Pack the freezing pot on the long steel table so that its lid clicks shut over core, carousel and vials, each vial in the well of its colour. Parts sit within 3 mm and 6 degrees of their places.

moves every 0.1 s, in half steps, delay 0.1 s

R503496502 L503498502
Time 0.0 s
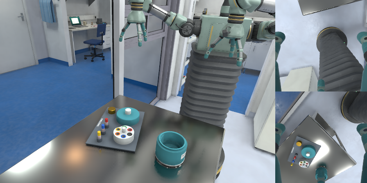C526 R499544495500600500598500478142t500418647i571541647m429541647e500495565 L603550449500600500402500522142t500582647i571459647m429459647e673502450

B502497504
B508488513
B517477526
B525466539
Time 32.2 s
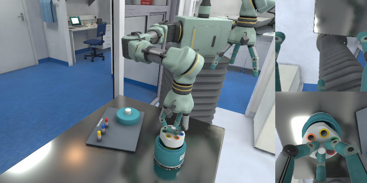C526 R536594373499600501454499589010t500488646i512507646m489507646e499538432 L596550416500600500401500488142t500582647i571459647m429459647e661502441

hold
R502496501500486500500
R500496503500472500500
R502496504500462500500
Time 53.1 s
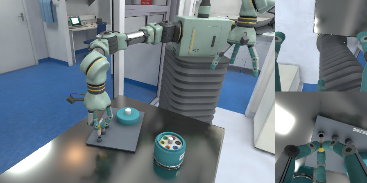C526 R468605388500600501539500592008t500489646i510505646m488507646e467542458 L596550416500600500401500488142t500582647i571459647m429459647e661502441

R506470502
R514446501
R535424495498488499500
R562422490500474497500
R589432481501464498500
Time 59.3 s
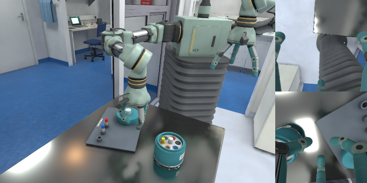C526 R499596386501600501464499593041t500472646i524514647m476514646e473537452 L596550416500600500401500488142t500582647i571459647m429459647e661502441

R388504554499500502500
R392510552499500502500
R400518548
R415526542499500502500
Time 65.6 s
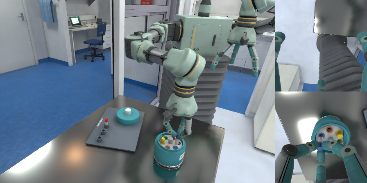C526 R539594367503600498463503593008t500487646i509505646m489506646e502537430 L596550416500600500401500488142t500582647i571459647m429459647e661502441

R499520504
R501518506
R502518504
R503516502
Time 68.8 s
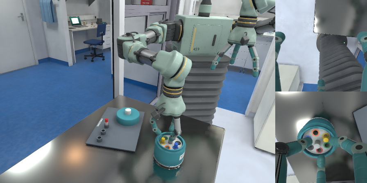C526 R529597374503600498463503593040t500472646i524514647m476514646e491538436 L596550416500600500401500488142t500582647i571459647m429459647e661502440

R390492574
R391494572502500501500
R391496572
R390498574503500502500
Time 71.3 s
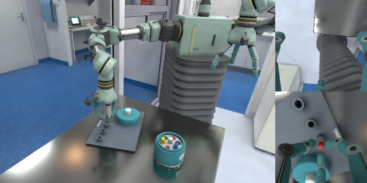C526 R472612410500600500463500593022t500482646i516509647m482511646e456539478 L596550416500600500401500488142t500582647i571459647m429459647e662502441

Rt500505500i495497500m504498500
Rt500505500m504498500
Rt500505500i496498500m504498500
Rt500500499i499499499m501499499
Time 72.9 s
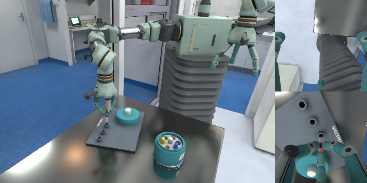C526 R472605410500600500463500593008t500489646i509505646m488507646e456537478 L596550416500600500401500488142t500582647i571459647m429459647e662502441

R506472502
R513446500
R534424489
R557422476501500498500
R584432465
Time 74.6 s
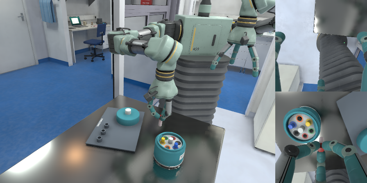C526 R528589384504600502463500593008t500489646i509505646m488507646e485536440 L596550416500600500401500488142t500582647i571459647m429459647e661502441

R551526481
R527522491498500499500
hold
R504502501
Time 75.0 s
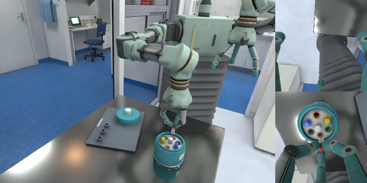C526 R538594379504600502463500593008t500489646i509505646m488507646e493539435 L596550416500600500401500488142t500582647i571459647m429459647e661502441

hold
Ri490495495m510494494
hold
hold
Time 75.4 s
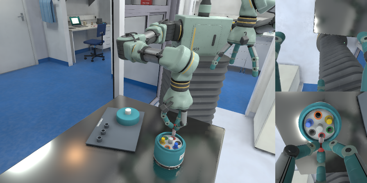C526 R539595379505600502463500593008t500489646i509505646m488507646e494539435 L596550416500600500401500488142t500582647i571459647m429459647e661502441

R500506503
R500514503
R500520503
R502518504
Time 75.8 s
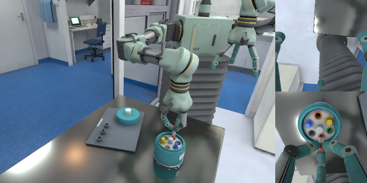C526 R538597379505600502463500593008t500489646i509505646m488507646e494541435 L596550416500600500401500488142t500582647i571459647m429459647e661502441

R502516504
R502518504
R502520504
R502520504
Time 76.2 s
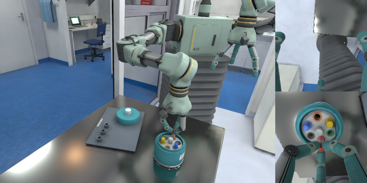C526 R539601379505600502463500593008t500489646i509505646m488507646e494543435 L596550416500600500401500488142t500582647i571459647m429459647e661502441

R503516502
R502514501
hold
hold
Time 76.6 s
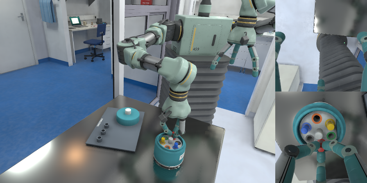C526 R539604379505600502463500593008t500489646i509505646m488507646e494544435 L596550416500600500401500488142t500582647i571459647m429459647e661502441

R502498504
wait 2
Rt500506497i492496496m507495496
Rt500502499i497499499m502498499
Rt500499500i501500500m499500500
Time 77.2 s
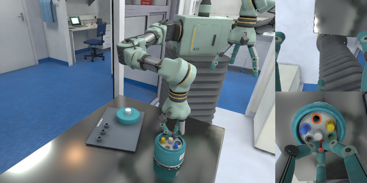C526 R539604379505600502463500593008t500489646i509506646m488507646e494545435 L596550416500600500401500488142t500582647i571459647m429459647e661502441

Rt500498500i502501500m499501500
Rt500497500i503501500m498502500
Rt500496500i504502500m497502500
Rt500495500i505503500m496502500
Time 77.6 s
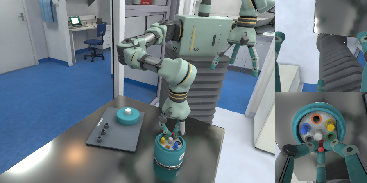C526 R539604379505600502463500593015t500485646i512507647m485509646e494545435 L596550416500600500401500488142t500582647i571459647m429459647e661502441

Rt500496500m498501500
Rt500497500i503502500
hold
hold
hold
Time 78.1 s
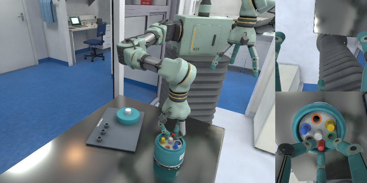C526 R539604379505600502463500593023t500481646i517510647m483510646e494545435 L596550416500600500401500488142t500582647i571459647m429459647e661502441

R498480506t500491500i508504500m493504500
R492464514t500483500i514508500m486508500
R473454534
R451462558499500502500t500492500i508505500
R432472579
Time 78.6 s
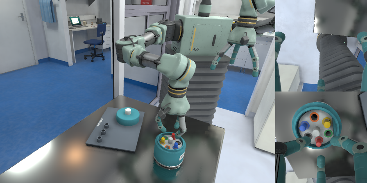C526 R537600381505600502463500593049t500466646i528516647m472516646e491542437 L596550416500600500401500488142t500582647i571459647m429459647e661502441

R421480590500500503500
R416488596500500503500
R416492596500500503500
R416498596500500503500
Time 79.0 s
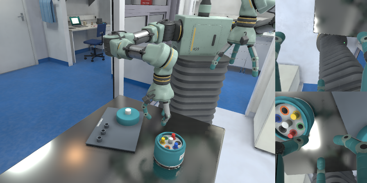C526 R524596395504600501463501593056t500464647i531518647m469518646e476540448 L596550416500600500401500488142t500582647i571459647m429459647e661502440

R417500595
R417506595500500503500
R418510593
R426518587500500503500
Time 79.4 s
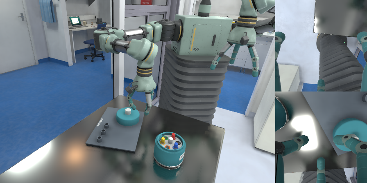C526 R507597413502600500463501593056t500464647i531518647m469518646e460538470 L596550416500600500401500488142t500582647i571459647m429459647e661502440

R437526575500500503500
R455536556
R470538538
R485530519
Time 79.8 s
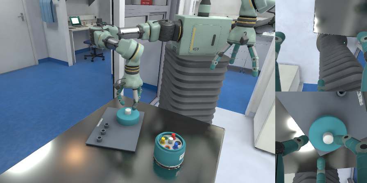C526 R497601425501600500463500593056t500464647i531518647m469518646e455537481 L596550416500600500401500488142t500582647i571459647m429459647e661502440

hold
R500504503499500502500
hold
hold
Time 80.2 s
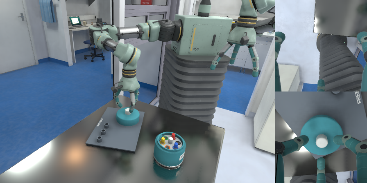C526 R495606427501600500463500593056t500464647i531518647m469518646e454537483 L596550416500600500401500488142t500582647i571459647m429459647e662502440

hold
R500508503t500505500i496497500m504498500
R500520503
R500528503t500505500i496497500m504498500
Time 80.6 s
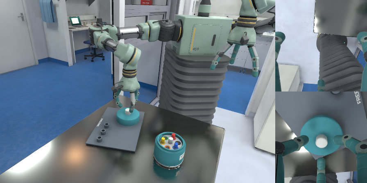C526 R495606427500600500463500593054t500465647i530517647m470517646e454537484 L596550416500600500401500488142t500582647i571459647m429459647e662502440

R500528503t500505500i495498500m504498500
R503522502t500505500i495498500m504498500
R503514502499500502500t500505500i495498500m504498500
R503506502t500505500i496497500m504498500
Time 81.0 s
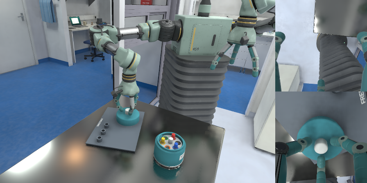C526 R495612427500600500463500593039t500473646i524514647m476514646e454539483 L596550416500600500401500488142t500582647i571459647m429459647e661502440

Rt500505500i496497500m504498500
Rt500505500i496497500m503498500
Rt500505500i495498500m503498500
Rt500505500i495498500m503498500
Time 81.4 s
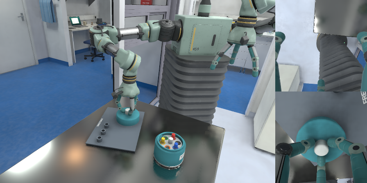C526 R495612427500600499463500593029t500479646i520511647m479512646e454539483 L596550416500600500401500488142t500582647i571459647m429459647e661502440

Rt500501500i499500500m504498500
Rt500499499m504498500
R502496501t500505498i494496497m504498498
R502488501t500511496i487492494m509494495
R502478501t500513495i484491492m512493493
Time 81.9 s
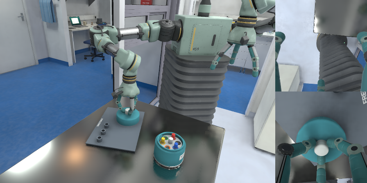C526 R495612427499600500463500593024t500481646i517510647m482511646e454539483 L596550416500600500401500488142t500582647i571459647m429459647e661502440

R500464503
R502456504i486491493
R502462504
R503476502
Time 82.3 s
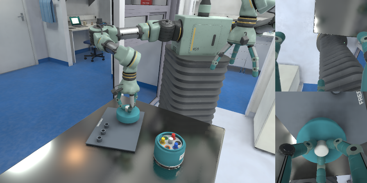C526 R495607427500600499463501593022t500482646i516510647m483510646e454537484 L596550416500600500401500488142t500582647i571459647m429459647e661502440

hold
hold
R502496501
hold
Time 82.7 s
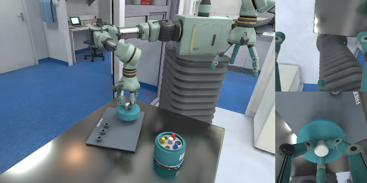C526 R495605427500600499463500593022t500482646i516510647m483510646e454537484 L596550416500600500401500488142t500582647i571459647m429459647e661502440

hold
R504468501
R509440495
R523414475i487490492
R540410453
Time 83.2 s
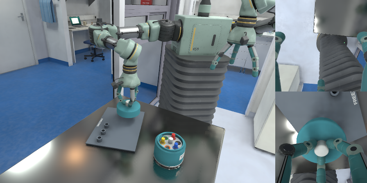C526 R495599426500600499463501593022t500482646i516510647m483510646e454536484 L596550416500600500401500488142t500582647i571459647m429459647e661502440

R559422426
R572440409
R581462401
R584476398499500502500
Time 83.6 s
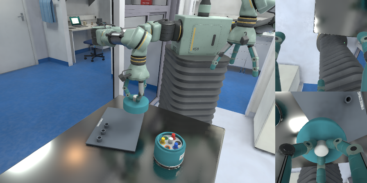C526 R507586411500600500463500593022t500482646i516510646m483510646e463536465 L596550416500600500401500488142t500582647i571459647m429459647e661502440

R584488398
R585494396
R585500396
R582502397t500512495i485489492m514492493
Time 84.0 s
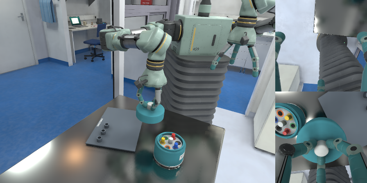C526 R519585394499600500463500593022t500482646i516510646m483510646e473536451 L596550416500600500401500488142t500582647i571459647m429459647e661502440

R576508405t500514494i483488491m516491492
R569514417t500515493i481487489m517490491
R555524434
R539528454496500502500
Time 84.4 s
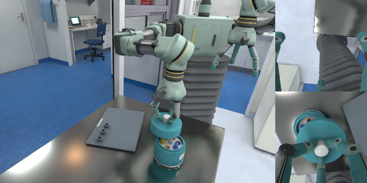C526 R533588376499600500463500593022t500482646i516509647m483510646e494536434 L596550416500600500401500488142t500582647i571459647m429459647e661502441

R522524476
Rt500511495i487491493m512493494
R503502500
hold
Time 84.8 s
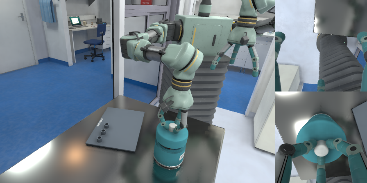C526 R535592373498600499463501593022t500482646i516510647m483510646e497537432 L596550416500600500401500488142t500582647i571459647m429459647e661502441

hold
hold
R503506505498500499500
R505514507
R502520507
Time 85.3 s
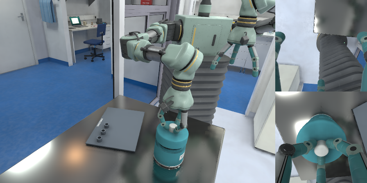C526 R536592373499600498463501593022t500482646i516510647m483510646e497539433 L596550416500600500401500488142t500582647i571459647m429459647e661502441

R502516504
R500514503
R502512504
R502512504
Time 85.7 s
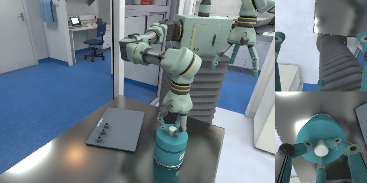C526 R536596373499600498463502593022t500482646i516510647m483510646e497541433 L596550416500600500401500488142t500582647i571459647m429459647e661502441

R502514504
R503514502
R502520504t500512494i485489491m513492493
R503524502t500514494i483488491m515491492
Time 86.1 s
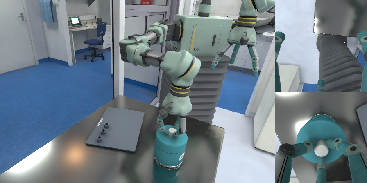C526 R536597373499600497463502593022t500482646i516510646m483510646e497541433 L596550417500600500401500488142t500582647i571459647m429459647e661502440

R502526501t500515493i482487490m517490491
R503526502i481489489m517490491
R503524502
R502516504
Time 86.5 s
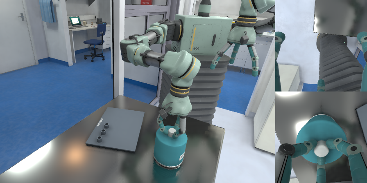C526 R536598373499600497463503593022t500483646i516510646m483510645e497542433 L596550417500600500401500488142t500582647i571459647m429459647e661502440

R502504504
R502496504
R502490504
R502488504
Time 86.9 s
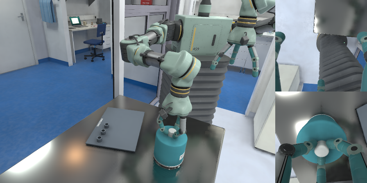C526 R536598373499600498463502593021t500483646i516510646m483510645e497541433 L596550416500600500401500488142t500582647i571459647m429459647e661502440

hold
Rt500513494i482489491m515490492
Rt500515493i481488489m517489490
Rm518490490
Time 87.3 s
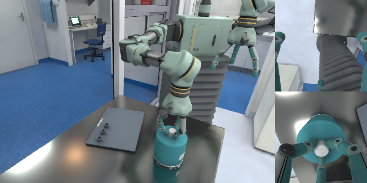C526 R536597373499600498463502593022t500483646i516510646m483510646e497541433 L596550416500600500401500488142t500582647i571459647m429459647e661502441

hold
hold
R502496504
R502500504
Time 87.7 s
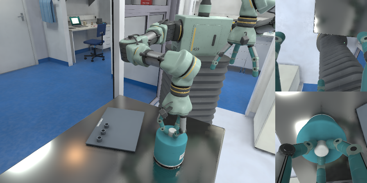C526 R536597373499600498463502593022t500483646i516510646m483510646e497541433 L596550416500600500401500488142t500582647i571459647m429459647e661502441

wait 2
Rt500509496i488492494m512493495
Rt500503498i496497498m504498498
Rt500499500i501500500m499500500
Rt500498500i502501500m498501500
Rt500497500i502502500m498502500
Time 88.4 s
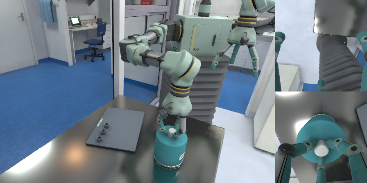C526 R536597373499600498463502593025t500481647i517511647m481511646e497541433 L596550416500600500401500488142t500582647i571459647m429459647e661502441

Rt500496500i503502500m497502500
Rt500492500i507503500m493504500
Rt500493500m496502500
Rm497501500
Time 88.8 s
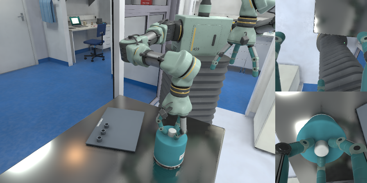C526 R536597373499600498463502593039t500473647i523514647m476514646e497541433 L596550416500600500401500488142t500582647i571459647m429459647e661502441

hold
R503494502
R502476504
R503452505
R506422515
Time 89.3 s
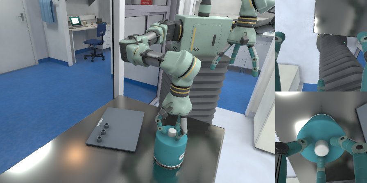C526 R536597373499600498463502593041t500471647i525514647m475514646e497541433 L596550416500600500401500488142t500582647i571459647m429459647e661502440

R510402526
R514394540
R518400548
R520418552
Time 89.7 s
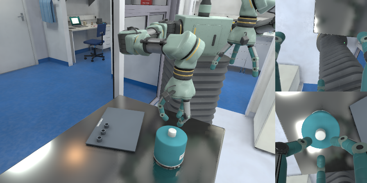C526 R537582376499600497463502593042t500471647i525514647m475514646e495532434 L596550416500600500401500488142t500582647i571459647m429459647e661502441

R517438549
R513462536
hold
hold
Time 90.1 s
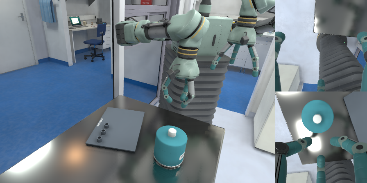C526 R540570384499600497463502593042t500471647i525514647m475514646e492525435 L596550416500600500401500488142t500582647i571459647m429459647e661502440

hold
hold
hold
hold
